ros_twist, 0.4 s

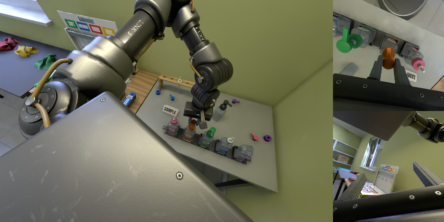R 154 172 263, 14 85 50, 78 -41 47, 110. L 400 148 178, 0 0 -100, -48 88 0, 25. Base. Head 43 56. Camera 101 48 707, 41 38 -83, 68 -73 0

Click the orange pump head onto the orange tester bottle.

right_twist: {linear: {x: 0.000, y: 0.000, z: 0.000}, angular: {x: 0.00, y: 0.00, z: 0.00}}
right_gripper: {position: 0.110}
left_twist: {linear: {x: -0.001, y: 0.000, z: -0.025}, angular: {x: 0.00, y: -0.01, z: -0.18}}
left_gripper: {position: 0.015}
cmd_vel: {linear: {x: 0.000, y: 0.000}, angular: {z: 0.000}}
head: {pan: 0.00, tilt: 0.00}
